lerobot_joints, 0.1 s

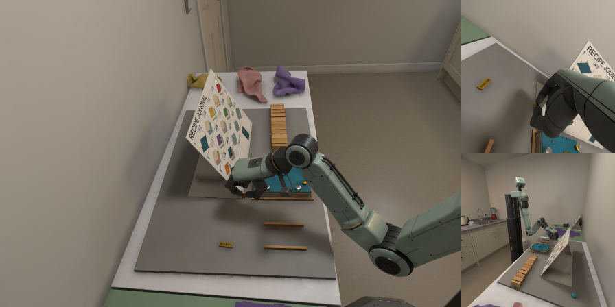R joints 31 15 118 14 -87 -17, 596 -236 86, 17 -8 -98, 97 -16 18, 0, tips 22 40 129, 25 67 131, 8 52 83, -13 50 73. Torso joints 606. Base. Camera 499 372 817, 15 -73 -67, -99 -12 -8
{"j1.pos": 31.4, "j2.pos": 14.6, "j3.pos": 118.2, "j4.pos": 13.8, "j5.pos": -86.9, "j6.pos": -17.5, "grip.pos": 0, "thumb_x.pos": 21.9, "thumb_y.pos": 40.2, "thumb_z.pos": 128.9, "index_x.pos": 25.1, "index_y.pos": 66.7, "index_z.pos": 131.4, "middle_x.pos": 8.3, "middle_y.pos": 52.4, "middle_z.pos": 82.9, "ring_x.pos": -13.3, "ring_y.pos": 49.7, "ring_z.pos": 73.3, "t1.pos": 605.9, "forward.pos": 0.0, "left.pos": 0.0, "turn_left.pos": 0.0}

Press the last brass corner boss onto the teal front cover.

{"j1.pos": 39.9, "j2.pos": 18.4, "j3.pos": 113.0, "j4.pos": 23.2, "j5.pos": -92.6, "j6.pos": -27.1, "grip.pos": 0, "thumb_x.pos": 22.2, "thumb_y.pos": 43.1, "thumb_z.pos": 127.8, "index_x.pos": 25.5, "index_y.pos": 63.9, "index_z.pos": 130.1, "middle_x.pos": 8.3, "middle_y.pos": 52.3, "middle_z.pos": 83.1, "ring_x.pos": -13.3, "ring_y.pos": 49.7, "ring_z.pos": 73.2, "t1.pos": 606.0, "forward.pos": 0.0, "left.pos": 0.0, "turn_left.pos": 0.0}
